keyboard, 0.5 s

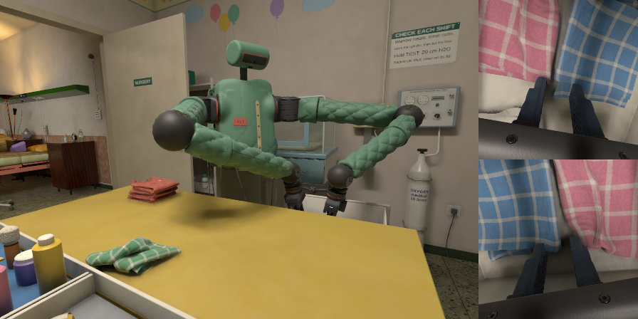R 252 408 968, 25 97 6, -46 17 -87, 28. L 347 409 912, -8 97 24, 52 -17 84, 29. Base. Camera 1143, 0 16 99, 100 2 0

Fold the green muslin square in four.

R> a6 r33 s10 k4 e1 j2 L> a5 r34 s9 k3 q1 j2
